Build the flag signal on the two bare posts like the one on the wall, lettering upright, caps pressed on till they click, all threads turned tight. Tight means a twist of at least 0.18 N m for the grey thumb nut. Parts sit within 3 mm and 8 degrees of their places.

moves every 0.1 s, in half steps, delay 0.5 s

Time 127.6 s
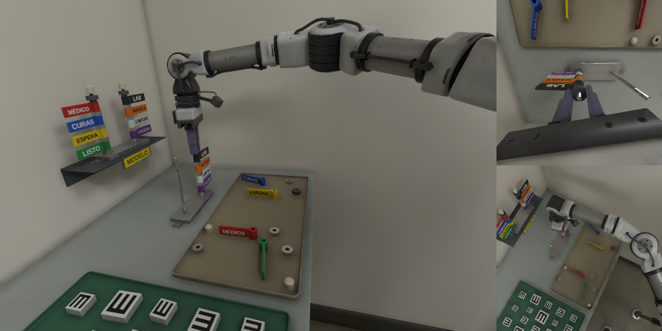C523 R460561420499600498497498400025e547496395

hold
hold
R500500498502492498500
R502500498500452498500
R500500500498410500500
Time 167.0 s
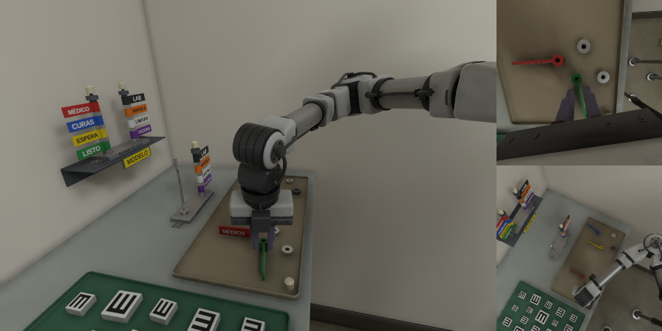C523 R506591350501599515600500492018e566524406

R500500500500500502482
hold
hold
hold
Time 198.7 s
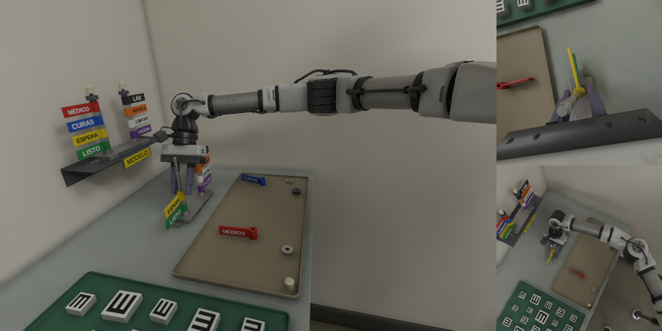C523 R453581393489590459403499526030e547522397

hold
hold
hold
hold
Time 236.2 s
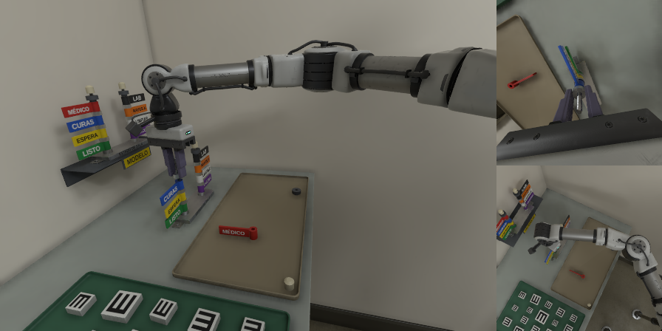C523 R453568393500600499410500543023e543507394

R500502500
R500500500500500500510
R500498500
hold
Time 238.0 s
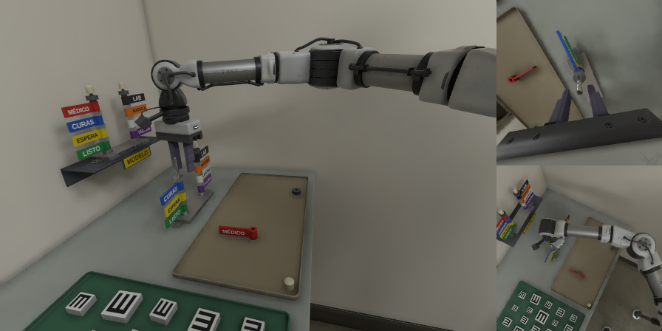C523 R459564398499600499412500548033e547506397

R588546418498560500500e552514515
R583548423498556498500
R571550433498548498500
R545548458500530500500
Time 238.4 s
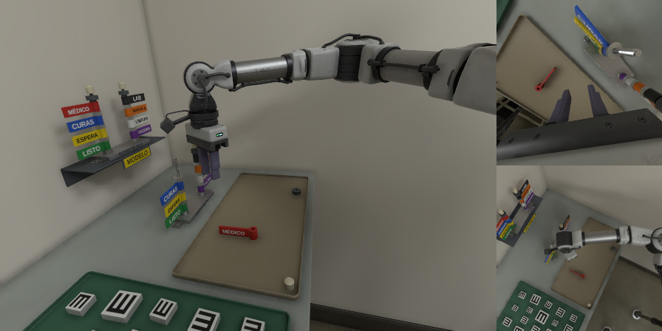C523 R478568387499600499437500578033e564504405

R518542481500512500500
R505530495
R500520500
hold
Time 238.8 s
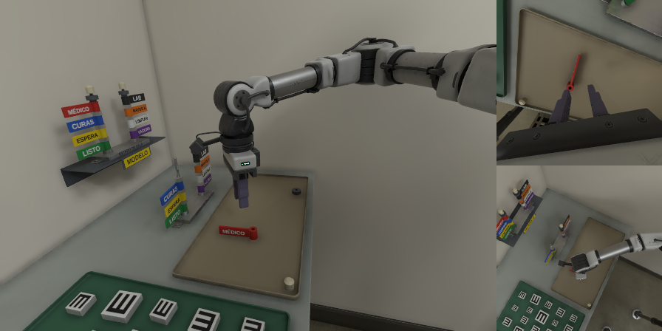C523 R497578370500600499476501597033e576506409

hold
hold
R500514500500502500500
R500528500
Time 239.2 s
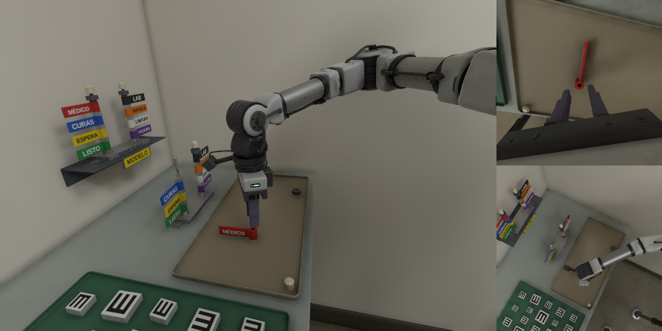C523 R501586366500600499485501599033e578509409

R498536500
R498532500
R500524498
R500514500
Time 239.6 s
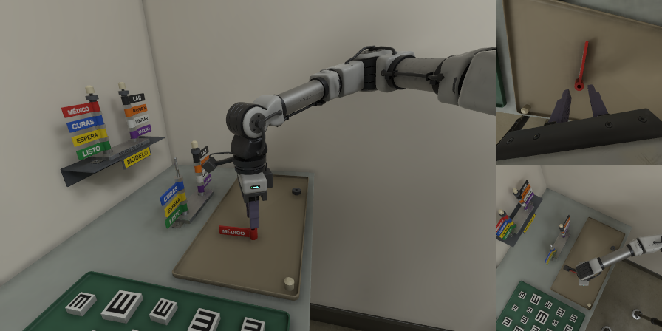C523 R501587366500600499485501599033e578510409

R500506500
R500502500
hold
hold
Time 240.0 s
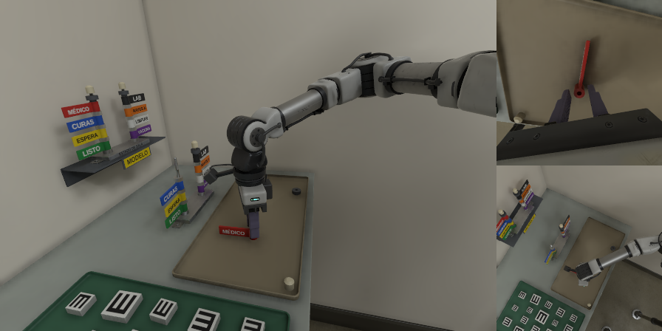C523 R501594366500600499486501599033e577513409

R500500500500500500468
hold
hold
hold
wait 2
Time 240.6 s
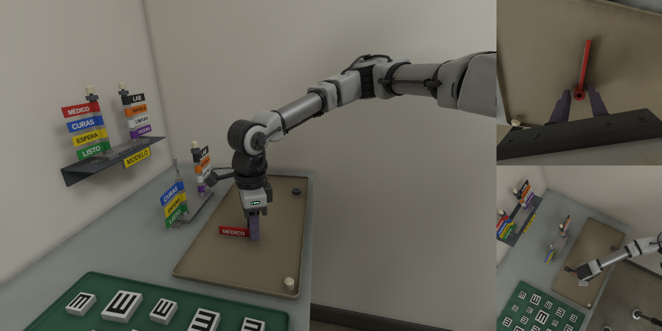C523 R501595366500600499486501599033e576514409

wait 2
R500484500
R498464502498498500500
R489436506498490500500
R477418514500476500500
R454412525500456500500
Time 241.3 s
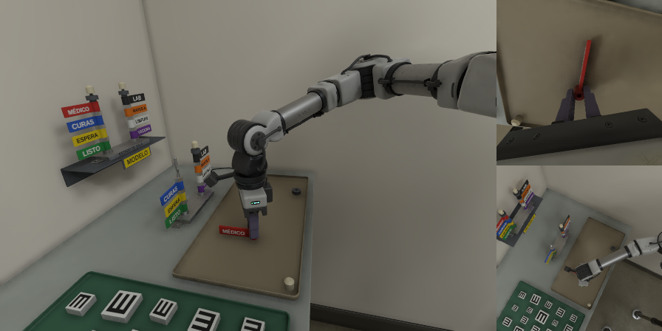C523 R501595366500600499486501599018e576514409

R433416537500438500500e462472488
R421422547500426500500e452482486
R416424548500420500500
R414424550502416500500
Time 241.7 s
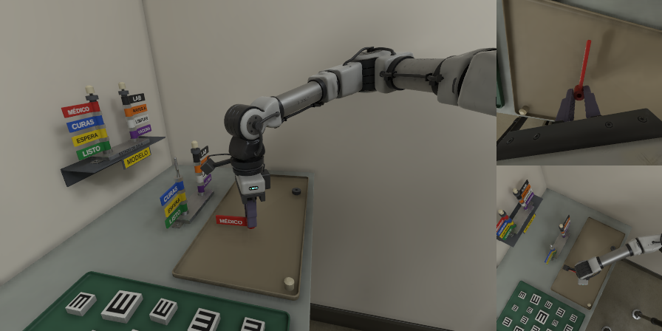C523 R499585367500600498480502598018e577510409

R412426549502416500500
R412426549500416500500
R415430548500418502500
R421448547502424502500
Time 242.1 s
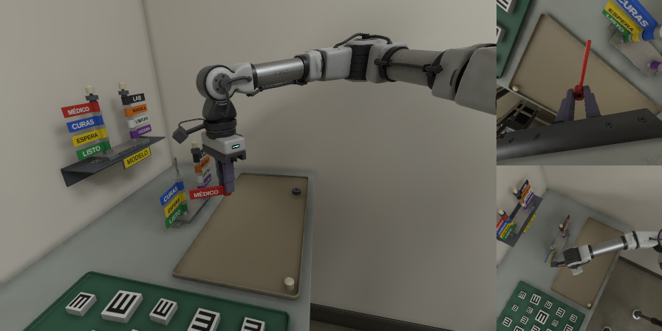C523 R484567375500600498437502578018e570504407

R430472541502432502500
R458504526502458500500
R483528511502484500500
R497530504
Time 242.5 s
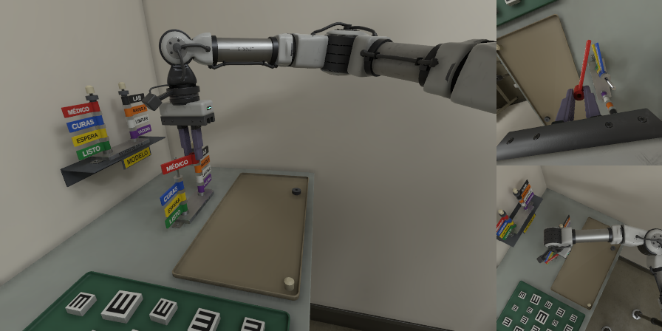C523 R465551386501600498404501527018e555499400

R500518502
R500508500
hold
R502502500
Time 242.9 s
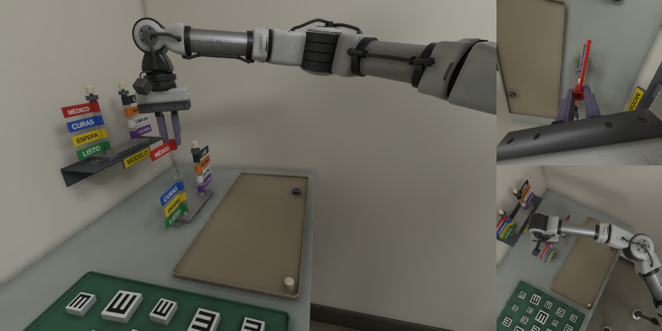C523 R453547393500600499401500487018e542498393

hold
hold
hold
R500502498
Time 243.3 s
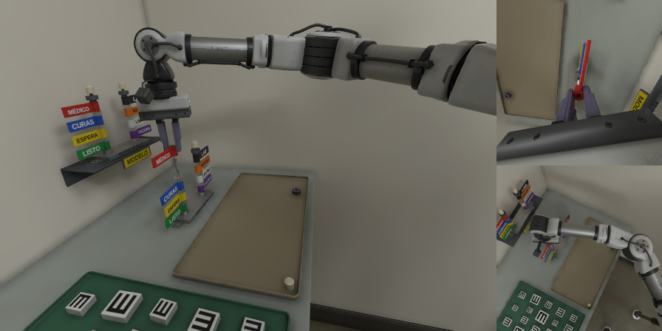C523 R453550393500600499401499487018e542500393

R500506500
R500510500
R500512500
R500512500
R500510500
R498510500
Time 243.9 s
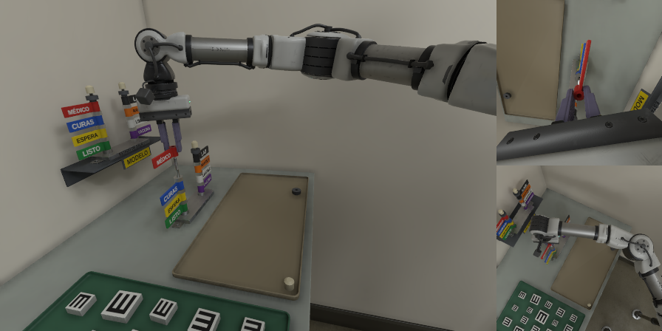C523 R453551393500600499401499487018e543500393

R498510500
R500510500
R500510500
R500512500
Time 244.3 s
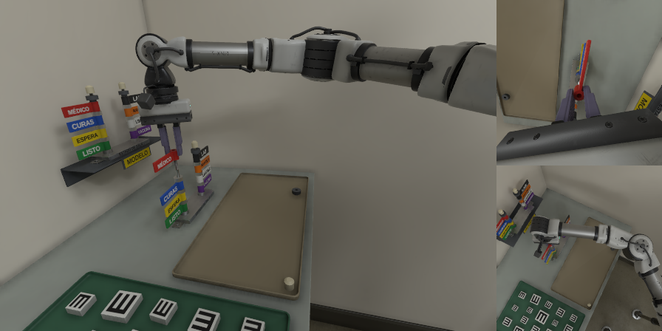C523 R453554393500600499401500487018e543502393

R500512500
R500512500
R500510500
R500510500
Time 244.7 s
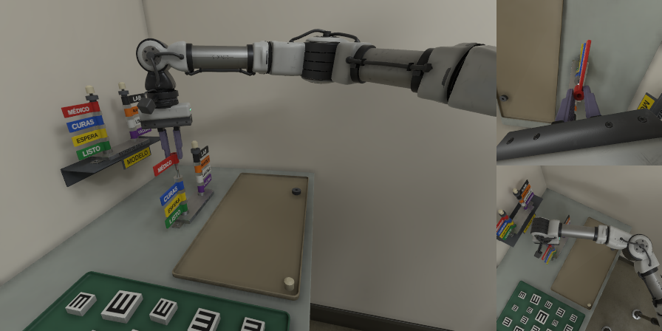C523 R453555393500600499401499487018e543503394

R500512500
R502510500
R503506496
R502502498
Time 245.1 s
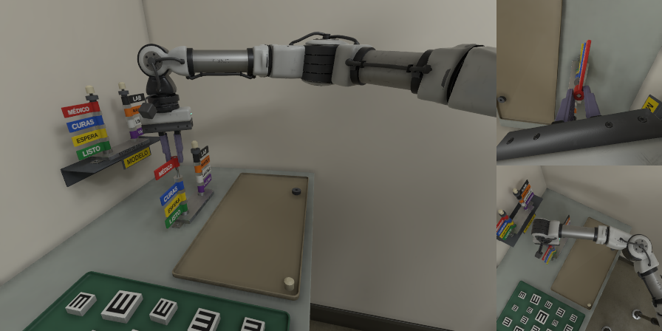C523 R453558393500600499401500487018e543504394

R499502504
R499502504
R499502496
hold
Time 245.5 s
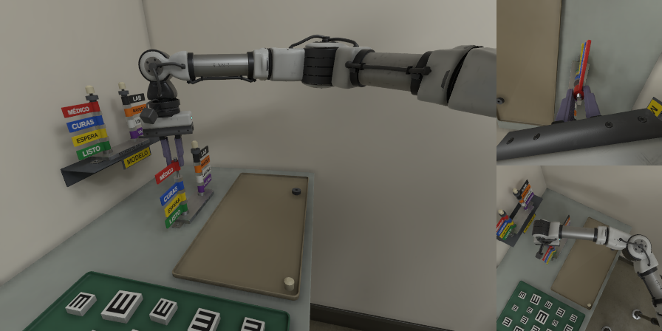C523 R453560393500600499401500487018e543505394

R500504500
hold
R500502502
hold
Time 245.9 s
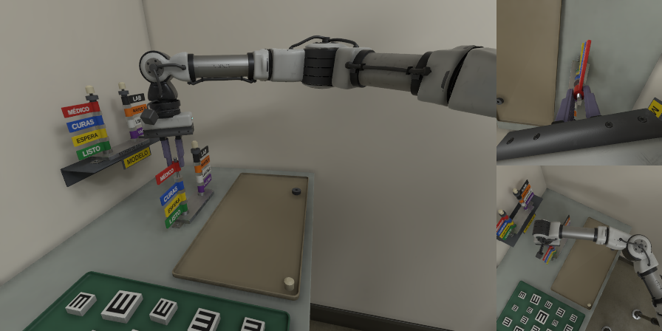C523 R453561393500600499401500487018e543505394

hold
R500510498
R501518496
R500520498
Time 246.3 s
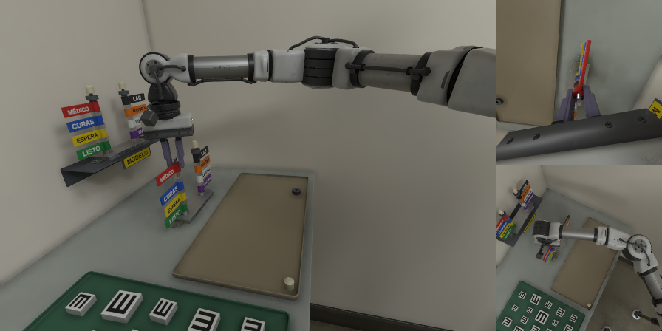C523 R453561393500600499401500487018e543506394

R498516498
R498514500
R500512500
hold
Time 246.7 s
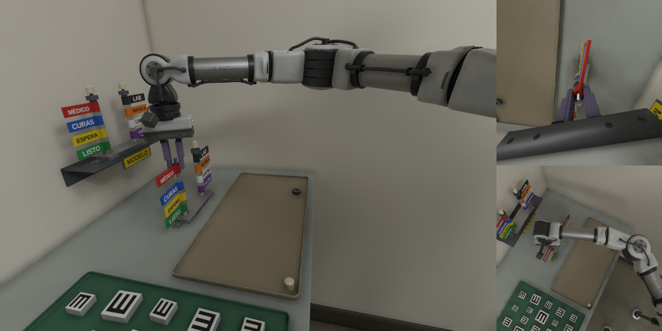C523 R453563393500600499401499487018e543506394

hold
R498506498
R498502498500500500512
hold
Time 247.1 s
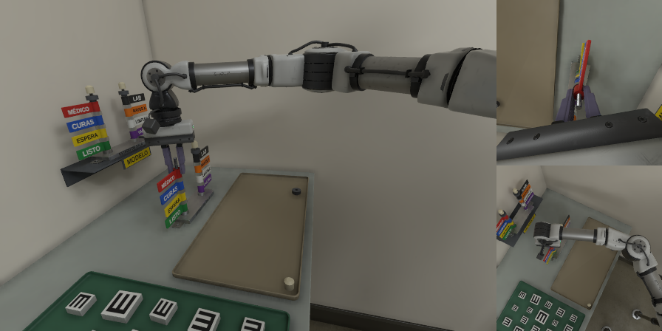C523 R453565393500600499401499487018e543508394

hold
hold
R500500500
hold
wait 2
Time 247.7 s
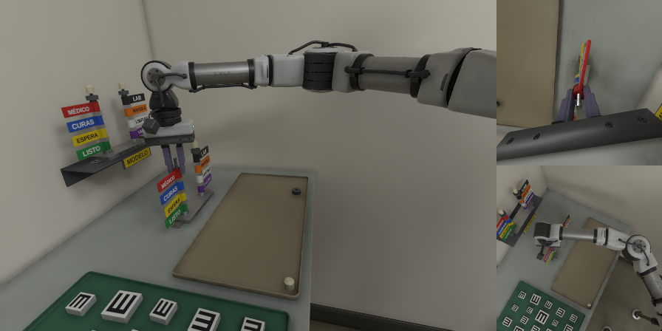C523 R453565393500600499401499487018e543508394

R497490514
R498476530
R512462551500494500500
R532462564500488500512
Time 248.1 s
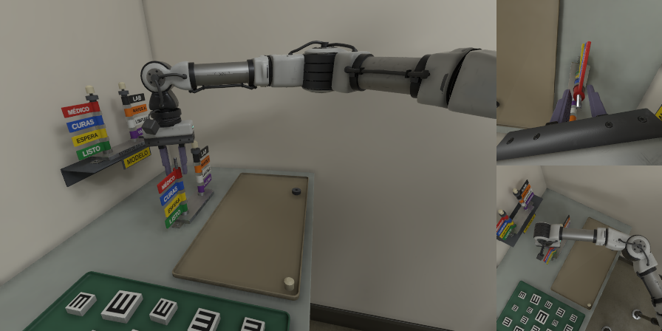C523 R453566393499600499401499487030e543508394

R570486555500480500500
R603514536500470500500
R622532523500466500500
R625538516500466500500
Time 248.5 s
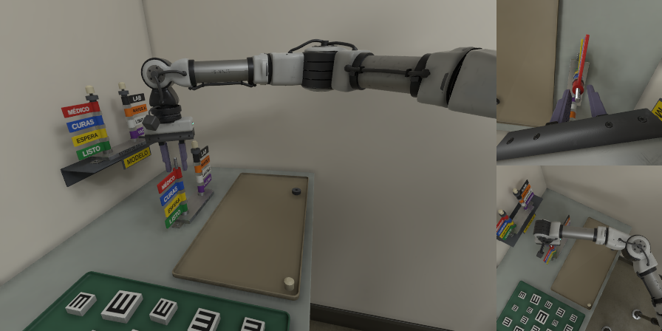C523 R453563396499600499401499487030e543507394

R626540512498464500500e628522535
R626540512498464498500e626528524
R628540514498466498500
R626538514498466498500
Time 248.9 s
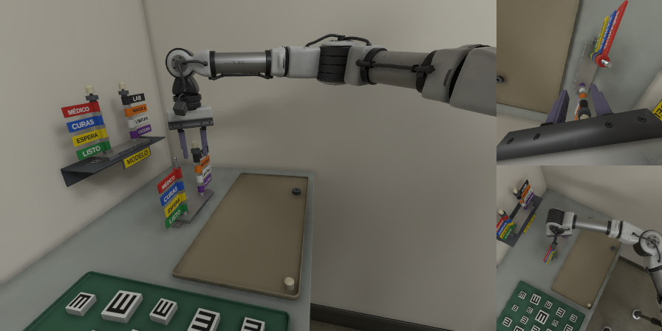C523 R470561407499600500405499469042e563505405

R626540514500464500500
R624540513500464500500
R616542514500468498500
R600546511498472498500
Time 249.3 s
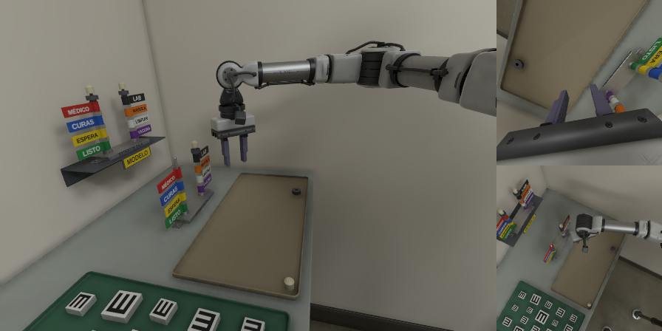C523 R494568410498600499414498448042e584509410

R562546507498482498500
R526542503
R506530501
R502518500500500500500
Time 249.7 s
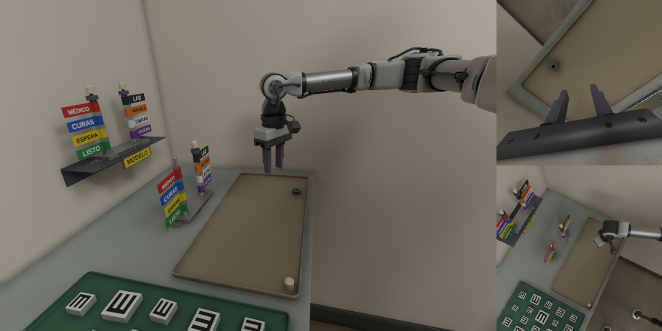C523 R524577414498600500433498426042e617514408

R500508500
hold
hold
hold
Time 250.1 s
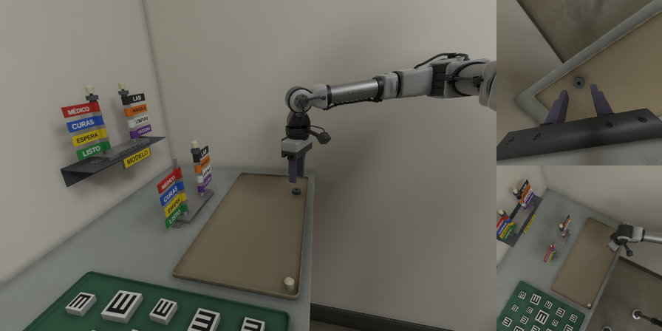C523 R535586415499600499442498419042e624517406

R498514500
R498528500
R498534500
R500530500e496522499
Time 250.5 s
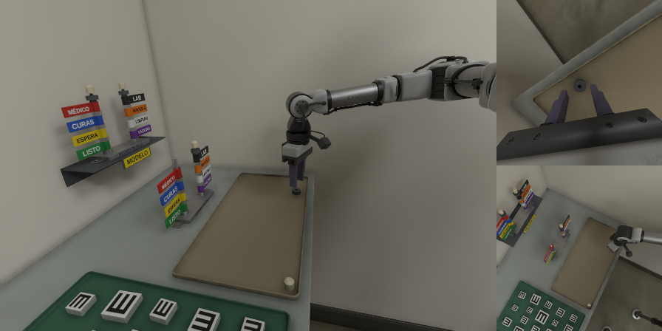C523 R535588415499600499442498419042e624518406

R500522500
R500514500
hold
R500502500
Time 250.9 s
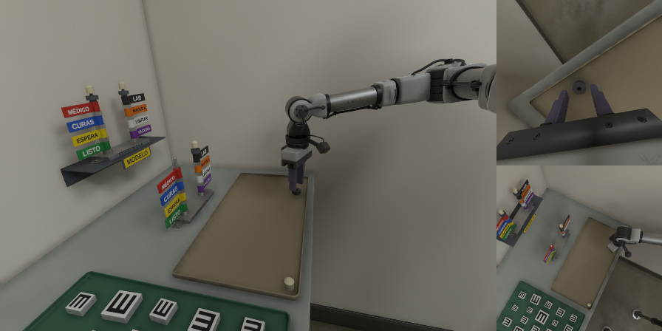C523 R535592415499600499442498419042e624519406

hold
hold
R500500500500500500460
R500500500500500500460
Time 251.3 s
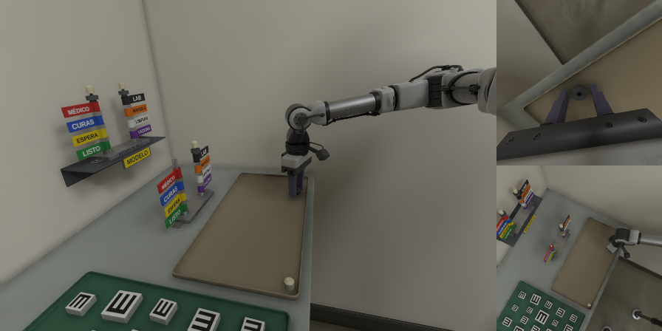C523 R535596415499600499442498419042e623523406

R500500500500500500460
hold
hold
R500500500500500500471
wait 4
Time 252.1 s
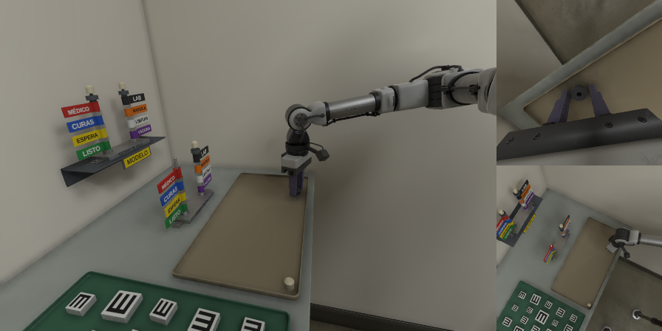C523 R535596415499600499442498419029e623523406

hold
R500484500
R498464500
R486438497500498500500
R467422491500496500500
R440422483500492500500
R415432478500490500500
R399440475500488500500
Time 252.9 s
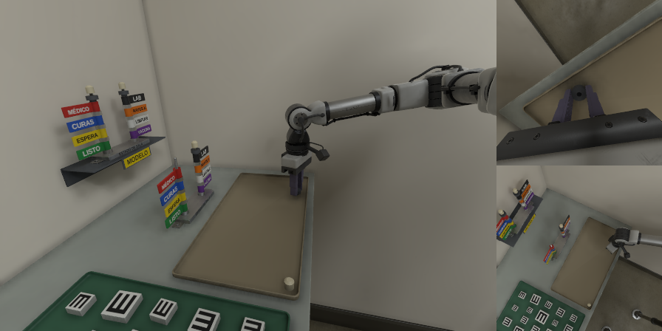C523 R535595415499600499442498419025e623522406

R394444472500488500500
R392446471500486500500
R392446471500486500500
R392448471500488502500
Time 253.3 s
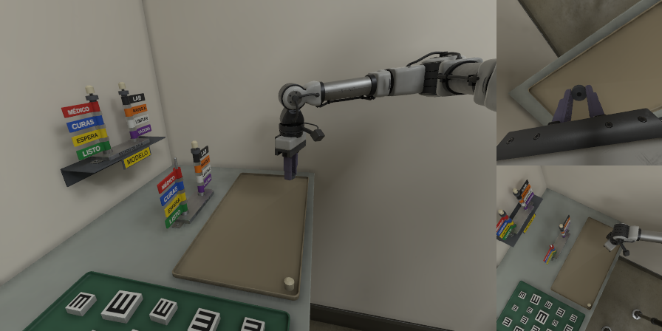C523 R528580413499600499444499417025e618515408

R392448471500488502500
R394448472500486500500
R394446472502486500500
R392446471502488502500
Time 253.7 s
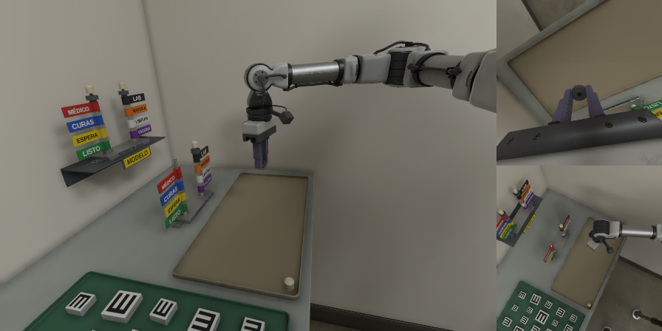C523 R503566406499600499454499411025e589507410

R394450472502488502500
R403470474500488500500
R419494477500490500500
R451518488502494500500
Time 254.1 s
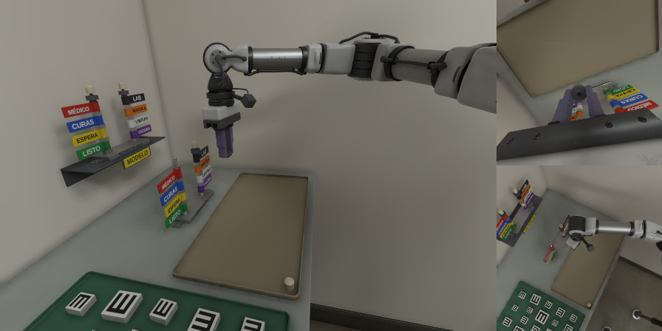C523 R482556401500600498461498408025e571503407

R482530498
R500528502
R502518502
hold
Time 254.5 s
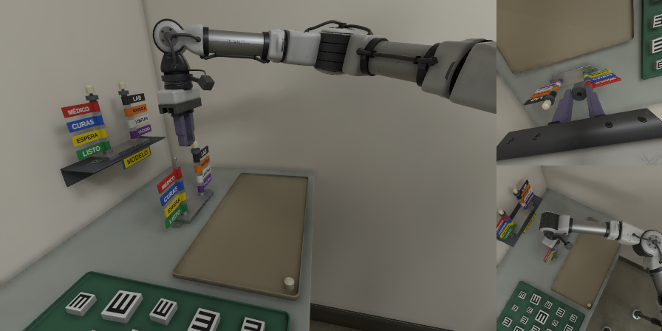C523 R460546395500600498470498404025e549499397

R500502500
hold
hold
hold
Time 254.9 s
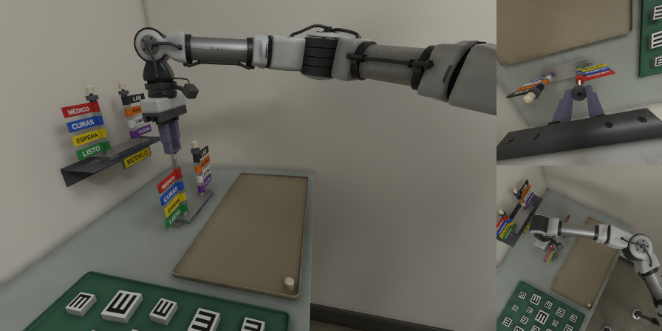C523 R453551393499600499473499404025e543501393

hold
R500502498
R502504498
R502508500
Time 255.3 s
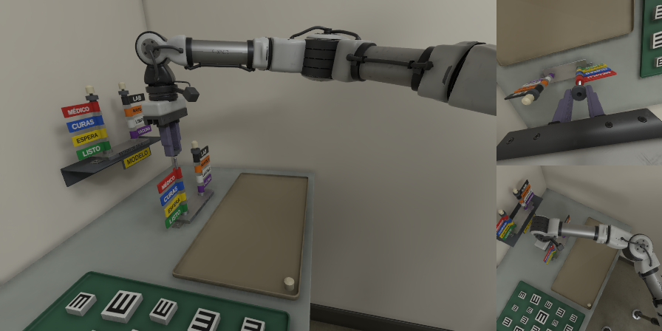C523 R453552393499600499473499404025e543501393

R500510500
R498510500
R498512500500496500500
R500500500500500500500
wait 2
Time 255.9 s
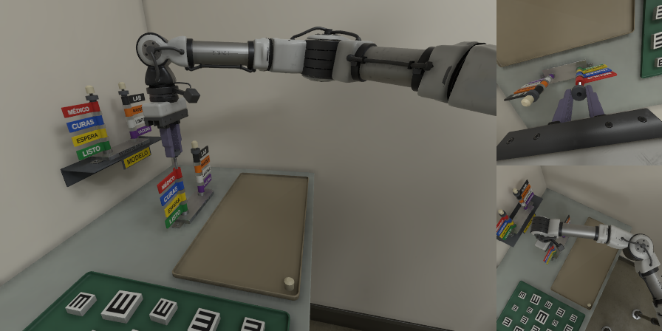C523 R454553393499600499473499404025e543502394

R500500500
hold
hold
R496502499
